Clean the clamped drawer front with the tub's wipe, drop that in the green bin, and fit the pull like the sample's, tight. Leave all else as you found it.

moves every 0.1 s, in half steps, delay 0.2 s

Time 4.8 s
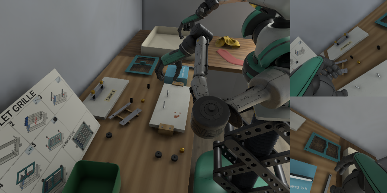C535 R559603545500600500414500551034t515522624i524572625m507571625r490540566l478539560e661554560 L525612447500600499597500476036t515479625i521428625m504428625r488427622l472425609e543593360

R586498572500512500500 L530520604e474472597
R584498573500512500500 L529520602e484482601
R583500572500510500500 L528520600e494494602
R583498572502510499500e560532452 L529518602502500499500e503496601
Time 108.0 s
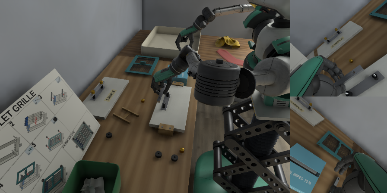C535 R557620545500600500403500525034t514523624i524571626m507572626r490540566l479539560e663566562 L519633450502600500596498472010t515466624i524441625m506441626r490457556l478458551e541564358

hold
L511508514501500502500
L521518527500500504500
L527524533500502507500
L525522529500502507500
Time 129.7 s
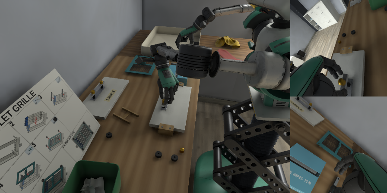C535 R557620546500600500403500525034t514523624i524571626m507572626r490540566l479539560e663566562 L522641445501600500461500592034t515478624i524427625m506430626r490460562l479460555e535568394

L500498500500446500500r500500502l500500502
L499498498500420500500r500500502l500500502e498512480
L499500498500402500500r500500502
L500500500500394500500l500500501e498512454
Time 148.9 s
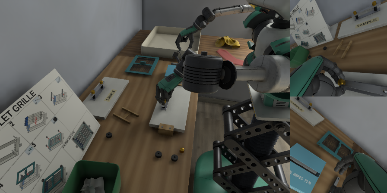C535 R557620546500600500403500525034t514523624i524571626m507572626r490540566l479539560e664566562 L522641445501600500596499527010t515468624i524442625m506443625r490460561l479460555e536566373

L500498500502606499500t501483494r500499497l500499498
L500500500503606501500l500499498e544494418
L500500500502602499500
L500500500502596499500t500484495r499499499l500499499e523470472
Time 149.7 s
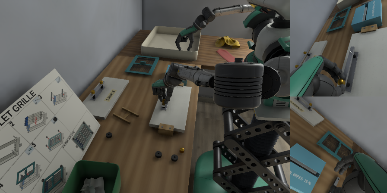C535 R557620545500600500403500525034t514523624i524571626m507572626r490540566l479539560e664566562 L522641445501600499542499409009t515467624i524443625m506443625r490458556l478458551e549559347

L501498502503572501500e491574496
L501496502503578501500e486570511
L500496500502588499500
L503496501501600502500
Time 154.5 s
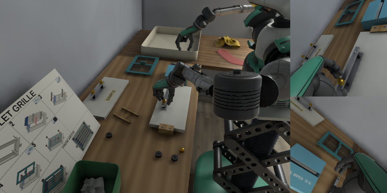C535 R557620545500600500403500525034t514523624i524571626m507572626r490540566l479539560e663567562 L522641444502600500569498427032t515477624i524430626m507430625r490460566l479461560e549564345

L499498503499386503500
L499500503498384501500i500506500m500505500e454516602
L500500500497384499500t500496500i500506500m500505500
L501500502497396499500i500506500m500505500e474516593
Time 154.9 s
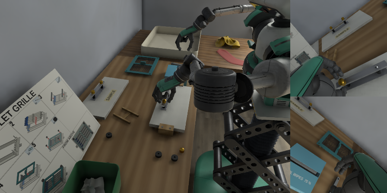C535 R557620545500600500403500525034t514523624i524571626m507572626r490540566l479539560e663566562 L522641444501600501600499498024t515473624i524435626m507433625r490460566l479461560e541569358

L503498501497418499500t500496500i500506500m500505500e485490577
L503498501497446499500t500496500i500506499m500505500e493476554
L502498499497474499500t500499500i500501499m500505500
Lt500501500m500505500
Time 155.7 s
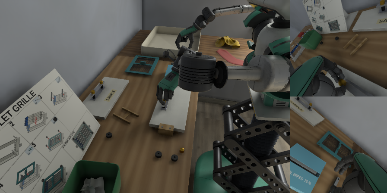C535 R557620545500600500403500525034t514523624i524571626m507572626r490540566l479539560e663567562 L522641444501600500575499566012t515469624i524442626m507442625r490460566l479461559e535569380

L499500498502562499500m500504498r500500497e509478453
L499500498502588499500r500500497l501499498
L500500500501604502500t501486496i498509497r500500497l500500498e525478413
L500500500501608502500t501484495i498510496m500505498r500500497l500500498
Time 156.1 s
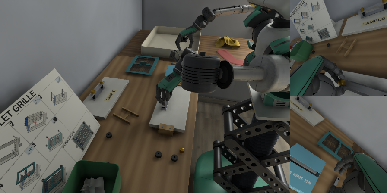C535 R557620546500600500403500525034t514523624i524571626m507572626r490540566l479539560e664567562 L522641444502600500592499539010t515468624i524442626m506443624r490460562l479461556e536567375

L500500500502610499500t501482494i498511496l500500498e542490403
L500500500502610499500t501482494m500506498r500499497l500499498
L500500500502604499500l500499498e540494434
L502500499502592499500t502482494m500506497e530486456
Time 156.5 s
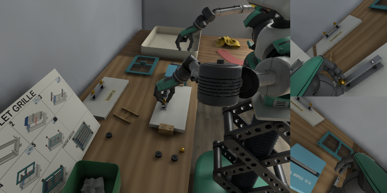C535 R557620545500600500403500525034t514523624i524571626m507572626r490540566l479539560e664567562 L522641444502600499593498462009t515467624i524442626m506443625r490460559l479460553e542564356

L502500499502584499500e518472480
L503500501502576499500i497512495r499499499l500499499
L501500502502568499500
L501500502502564499500e496524498
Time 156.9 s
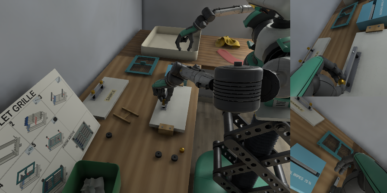C535 R557620546500600500403500525034t514523624i524571626m507572626r490540566l479539560e663567562 L522641444501600499550499413009t515466624i524442626m506443625r490459557l479459552e549561346

L501500502503568501500r500498499e495556491
L503498501503576501500t501488496i498509497m499504499e490576499
L503498501502584499500t501485495i498510496m499505498
L503498501502594499500t501488496i498509497m500504498
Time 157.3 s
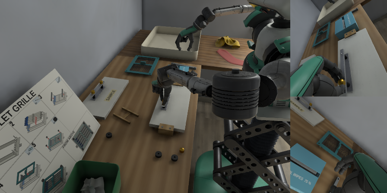C535 R557620545500600500403500525034t514523624i524571626m507572626r490540566l479539560e663567562 L522641444501600500504500400009t515467624i524442626m506443624r490457556l478458551e548564346

L503498501503602501500
L503498501503592501500
L503496501500574500500t499487496i499510497m500503499
L502496499498544501500t498484495m500504499
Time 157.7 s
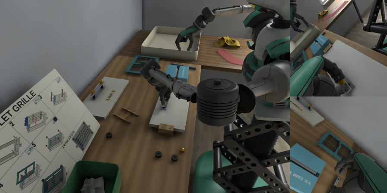C535 R557620546500600500403500525034t514523624i524571626m507572626r490540566l479539560e664567562 L522641445501600500440501420010t516468624i523442626m506444624r490457556l478458551e543575353

L502498499t498482494i498511496m500504498
L502498499500504500500t498481494m500505498
hold
hold
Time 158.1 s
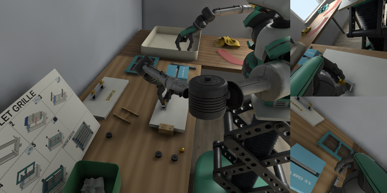C535 R557620546500600500403500525034t514523624i524571626m507572626r490540566l479539560e663567562 L522641445501600500421501438009t517468624i524443626m506444625r490457556l478458551e539577361

L502498499499514503500e496492512
L502498499499528503500t498475490i497513494m500508496
L500498500500544500500t498474489i497514494m500509495
L500498500500556500500
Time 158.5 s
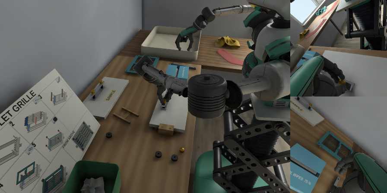C535 R557620545500600500403500525034t514523624i524571626m507572626r490540566l479539560e663567562 L522641444501600500417501444009t517467624i524443626m506444625r490457556l478458551e539577362

L502498499500562500500e486496555
L502498499499562503500
L502498499499562503500
L502498499498562501500
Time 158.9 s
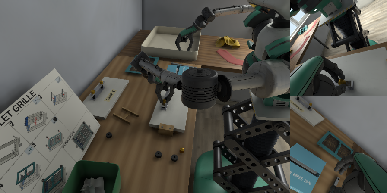C535 R557620546500600500403500525034t514523624i524571626m507572626r490540566l479539560e663567562 L522641445502600501402502481008t517467624i525443625m506443625r490457556l478458551e536577372

L502498499500562500500t496475489e494492548
L502498499500562500500
L501498497499562503500
L501498497499562503500
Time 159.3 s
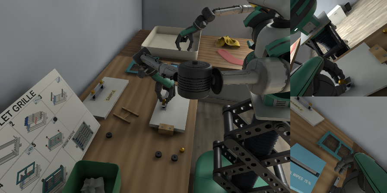C535 R557620546500600500403500525034t514523624i524571626m507572626r490540566l479539560e663567562 L522641445501600501403501525008t518466624i525443626m506444624r490457556l478458551e535577382

L501498497498562501500e500484531
L500498496500562500500t493476490i496516494m500507497e500470528
L500498496500562500500e502468522
L499498494499560503500
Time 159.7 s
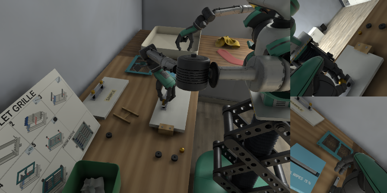C535 R557620546500600500403500525034t514523624i524571626m507572626r490540566l479539560e664567562 L522641445501600500424501565008t520466624i525442626m506445624r490457556l478458551e535575389

L497498495499552503500t501476491i495520492m500506497e502482511
L493500497501538502500t511481493i496517494m499508496e502478511
L491502501501520502500i497516494
L492502502t511484494
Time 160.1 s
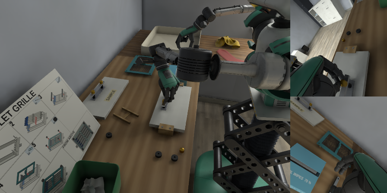C535 R558620545500600500403500525034t514523624i524571626m507572626r490540566l479539560e663567562 L523641444501600500456501590000t506455620i523444626m507446624r490457556l478458551e535570393

Lm499511495
L491504501501500502500i496517493
Lt510484493m499512494
hold
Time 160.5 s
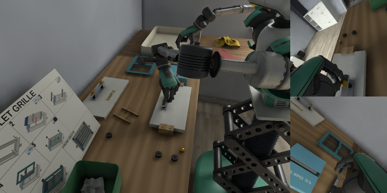C535 R558620545500600500403500525034t514523624i524571626m507572626r490540566l479539560e663567562 L523640444501600500461501592000t507455620i524444626m506446624r490457556l478458551e535568393

hold
Lt510491497i498510496m501507496r500501502l500501501
Lt508506502i499499498m502497499r500502506l500501503
Lt507516504i500489500m501489501r500501506l501503506
Lt507518504i500489500m501489501r500502507l501502507
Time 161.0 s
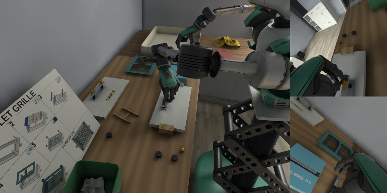C535 R558620545500600500403500525034t514523624i524571626m507572626r490540566l479539560e663567562 L523640444501600500462501592000t507455620i524444626m504445624r490458557l478459552e535568393

Lt509520504i500492499m501492501r500501505
L495504499500498500500t510514502i500498499r500501503
L500500500t503504501
L503498501500496500500t499500500i500498500m500497500r500500501
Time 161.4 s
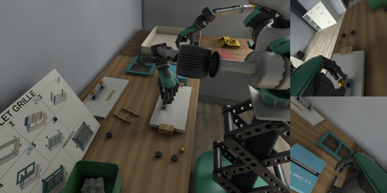C535 R557620546500600500403500525034t514523624i524571626m507572626r490540566l479539560e664567562 L522641444501600500462500592026t515474624i524433625m506434625r490460565l479461559e535568394

L503500501500478500500t498499499i500497500m500496500
L500500500500458500500
L499500498500434500500t499500500e498512485
L500498500500416500500
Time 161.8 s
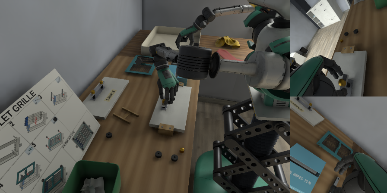C535 R557620546500600500403500525034t514523624i524571626m507572626r490540566l479539560e663567562 L522641444501600500452501588031t516476624i524431625m506430625r490460566l479461559e535568394

L500500500500408500500e498510466
L500500500500408500500t500498500i500501500m500503500
L500498500500408500500t500496500i500503500m500505500
L500500500502410499500m500504500e505504434
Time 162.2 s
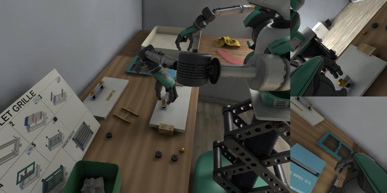C535 R557620546500600500403500525034t514523624i524571626m507572626r490540566l479539560e664567562 L522641444501600499411501545031t515476624i524430625m506430625r490460566l479461559e535571389

L499500498502424499500t500497499i499500500m500501499
L500498500500442500500t501490498i499504500m500504499r500500498l500499499
L502498499500468500500t500501500i500499500m500500501r499500500l500499500
Lt500496499i500502499m500503499r500500499l500500499
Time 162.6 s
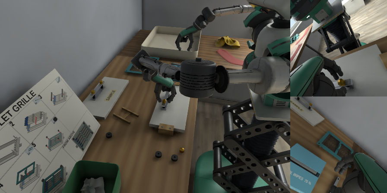C535 R557620545500600500403500525034t514523624i524571626m507572626r490540566l479539560e663567562 L522641444501600500401501487023t515472624i523432625m506434625r490460566l479461559e535572377

L501500502t500504501i501500500m500498500r500500501l500500501
Lt500500501m500502501
L500500500t500503501i500502501m500503501
Li500503500m500505500
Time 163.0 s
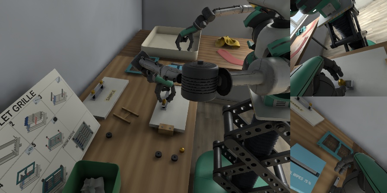C535 R557620546500600500403500525034t514523624i524571626m507572626r490540566l479539560e664567562 L522641445501600500403501478021t515471624i524434625m506435625r490460566l478461559e536573373

Li500504500m500506500
Li500505500m500505500
Lm500505500
Li500505500m500500499
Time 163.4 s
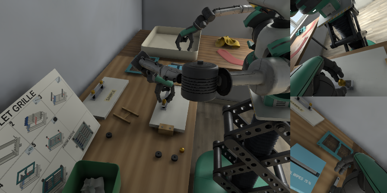C535 R557620545500600500403500525034t514523624i524571626m507572626r490540566l479539560e663567562 L522641444501600500402501478018t515473624i524438625m506441626r490460566l478461560e536573374

Li500505500
Li500505500
Lt500495499i499501499m500503499
Lt501486497i498505498m500507498r500500498l501500498
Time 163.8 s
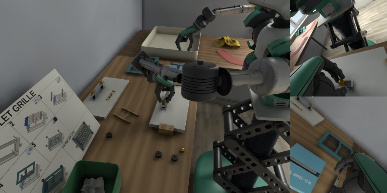C535 R557620545500600500403500525034t514523624i524571626m507572626r490540566l479539560e664567562 L522641444501600500402501478016t515473624i524442626m506441625r490460566l478461560e536573374

Lt502478493i498509496m499511496r500500497
Lt502479493i498511496m499512495r500500497l501500497
Lr500500497
Lt502479492i497512495m499513494r500500497l501500498
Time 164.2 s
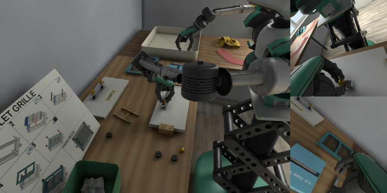C535 R557620545500600500403500525034t514523624i524571626m507572626r490540566l479539560e663567562 L522641444501600500402501478009t515467624i524443625m506443625r490460564l479461558e536573374

Lr500500497l501500498
Lt502478492r500500497l500500498
Li498512495l500500498
Lt502477491r500499497l500500498
L500500500500502500500t502476491i498513495m500513494l500499498
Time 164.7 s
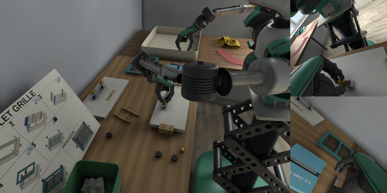C535 R557620545500600500403500525034t514523624i524571626m507572626r490540566l479539560e663567562 L522641444501600500402501478009t515467624i523443625m505444625r490460560l479460554e536573374

L500500500500512500500
L500500500500528500500
L500500500500544500500m501513493r500499499l500499499e495496538
L500500500500556500500
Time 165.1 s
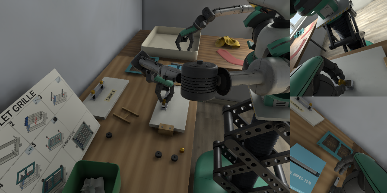C535 R557620545500600500403500525034t514523624i524571626m507572626r490540566l479539560e663567562 L522641444501600500401501484007t515467624i525444625m504445625r490459557l478460552e536573374

L500500500501562502500
L500500496500564500500t497476490m499511494r499498499e497494542
L500500496500562500500
L497500495498562501500
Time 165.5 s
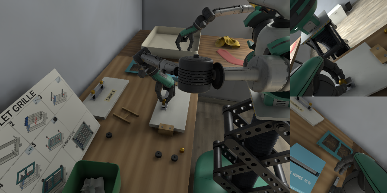C535 R557620546500600500403500525034t514523624i524571626m507572626r490540566l479539560e664567562 L522641445501600501403501525008t521467624i525443626m507447625r490458556l478459551e535573383

L497498495499564503500t492477491i496515494m499508496e501488529
L497498495499564503500
L497498495500562500500t489478491m499506496
L497500495500560500500e502486515
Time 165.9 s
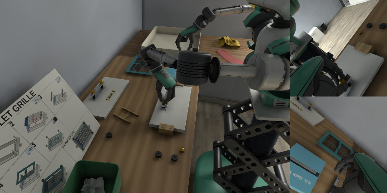C535 R557620546500600500403500525034t514523624i524571626m507572626r490540566l479539560e664567562 L522641445501600500424500565005t524466623i525442626m506449624r490457556l478459551e535571390

L497498495500552500500t487479491i495516493m500504497
L497498495498540501500
L499498494498522501500t485480492i496518493
hold
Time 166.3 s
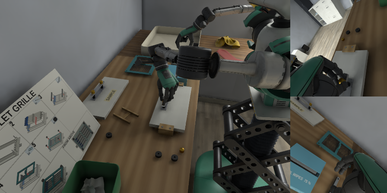C535 R557620546500600500403500525034t514523624i524571626m507572626r490540566l479539560e663567562 L522641445502600500455500589003t524464623i524441626m505451623r490457556l478459551e535569394

L497498495500502500500t484480491i496518492m501502498
hold
hold
Lt497485494i497511496m500501499
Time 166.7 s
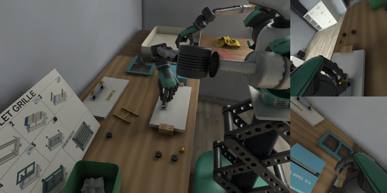C535 R557620546500600500403500525034t514523624i524571626m507572626r490540566l479539560e663567562 L522641445501600500461501592004t518465623i526441626m505451623r490457556l478459551e535568394

Lt508499500i500503499m500500501
Lt509504502i501499500m500499500
Lt509505502i500498500m500498500
Lt508504501i500498500m500497500
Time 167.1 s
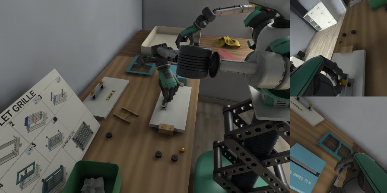C535 R558620546500600500403500525034t514523624i524571626m507572626r490540566l479539560e664567562 L523641445502600500462501592002t508463622i526441626m506451623r490457556l478459551e535568394

Lt505503500i500498500m500496501
Lt502505500i500494500m500490501r500501501l500501501
Lt500511501i499489500m500482502r500501502l500501504
Lt499508501i498492500m500477502r500502506l500501503
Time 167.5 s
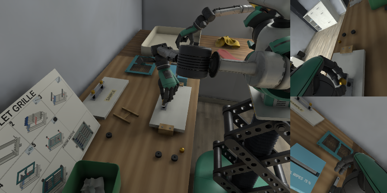C535 R557620546500600500403500525034t514523624i524571626m507572626r490540566l479539560e664567562 L522641445502600500462501592011t517469623i526438626m505449623r490457556l478459551e535568394

Lt499504500m501486501r500501504l501501505
Lt499500500m501496501r500501506l501501504
Lm500503500r500501505l501501504
Lr500501503
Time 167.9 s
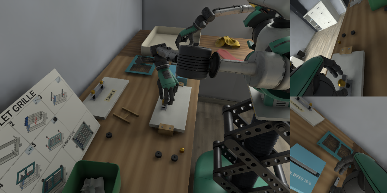C535 R557620545500600500403500525034t514523624i524571626m507572626r490540566l479539560e663567562 L522641444501600500461501592035t516477624i524429626m506426625r490459561l478460556e535568394

L500498500r500500502
L500496500
L500486500
L502474499
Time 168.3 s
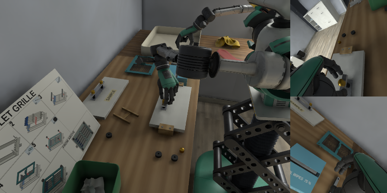C535 R557620545500600500403500525034t514523624i524571626m507572626r490540566l479539560e663567562 L522641444501600500461501592033t515477624i524429626m506429625r490460566l479461559e535568394

L502470499e502476496
L500476500500496500500e504470502
L500486500500476500500e503480501
L500494500500452500500e500498496
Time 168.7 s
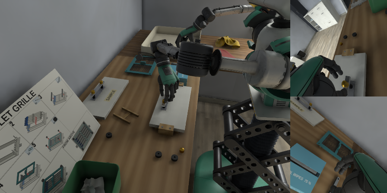C535 R557620545500600500403500525034t514523624i524571626m507572626r490540566l479539560e663567562 L522636444501600500461501592033t515477624i524429626m506429625r490460566l479461559e535565393

L500498500500424500500
L500500500500404500500e498512469
L500500500500394500500
L499498498500394500500
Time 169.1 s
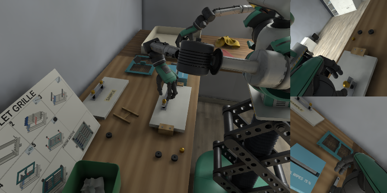C535 R557620546500600500403500525034t514523624i524571626m507572626r490540566l479539560e664567562 L522635444501600500427501568033t515477624i524429626m506429625r490460566l479461559e535564392

L499500498502394499500
L500500500502392499500
L502500499502392499500e515498412
L502498499500394500500
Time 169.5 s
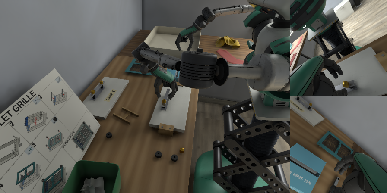C535 R557620546500600500403500525034t514523624i524571626m507572626r490540566l479539560e664567562 L522635444501600500400501497033t515477624i524429626m506429625r490460566l479461559e535567380

L502498499500392500500
L502500499500392500500e537486410
L502500499501392502500
L500500500501396502500e541466433
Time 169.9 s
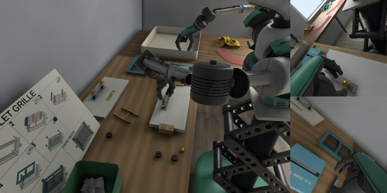C535 R557620545500600500403500525034t514523624i524571626m507572626r490540566l479539560e664567562 L522635444501600499431500427033t515477624i524429626m506429625r490460566l479461559e540567361

L503498501503408501500
L503498501501420502500e527448479
L500500500500428500500
L500500500500434500500e514452503
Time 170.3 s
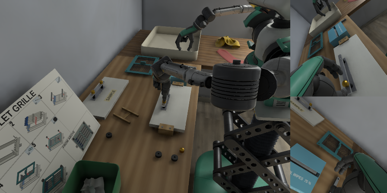C535 R557620545500600500403500525034t514523624i524571626m507572626r490540566l479539560e664567562 L522635444501600500496500400033t515477624i524429626m506429625r490460566l479461559e547560348

L503500498500442500500e509488495
L504492488500464500500e512516474
L505486469500488500500e523530456
L511492444500502500500e539548437
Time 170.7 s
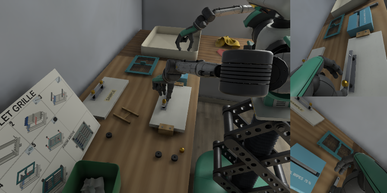C535 R557620546500600500403500525034t514523624i524571626m507572626r490540566l479539560e663567562 L522635444501600500538500408033t515477624i524429626m506429625r490460566l479461559e551552347

L516500425500508500500e558562418
L521512408500510500500e579572418
L522518398500510500500
L523522395500508500500
